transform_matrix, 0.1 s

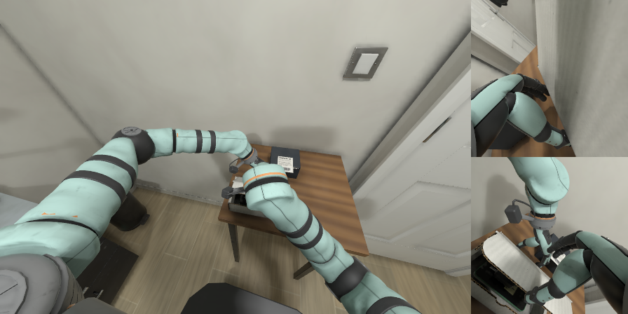R 432 46 962, 15 1 -99, 99 6 15, 69, tips 12 -1 105, 18 80 106, 3 80 105. L 536 53 840, 0 0 -100, -14 99 0, 68, tips 13 1 104, 18 -80 105, 3 -79 105. Base. Camera 153 26 1353, 67 23 -71, 28 -96 -4
right matrix: -0.057 0.987 0.148 0.432 0.998 0.057 0.008 0.046 0.000 0.149 -0.989 0.962; gripper: 0.069; thumb: 0.012 -0.001 0.105; index: 0.018 0.080 0.106; middle: 0.003 0.080 0.105
left matrix: -0.991 -0.135 -0.003 0.536 -0.135 0.991 -0.003 0.053 0.003 -0.003 -1.000 0.840; gripper: 0.068; thumb: 0.013 0.001 0.104; index: 0.018 -0.080 0.105; middle: 0.003 -0.079 0.105
base: 0.000 0.000 0.000

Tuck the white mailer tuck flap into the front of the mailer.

right matrix: -0.057 0.983 0.175 0.429 0.998 0.057 0.006 0.046 -0.004 0.175 -0.985 0.955
left matrix: -0.991 -0.135 -0.002 0.536 -0.135 0.991 -0.003 0.053 0.003 -0.003 -1.000 0.840; thumb: 0.014 0.002 0.104
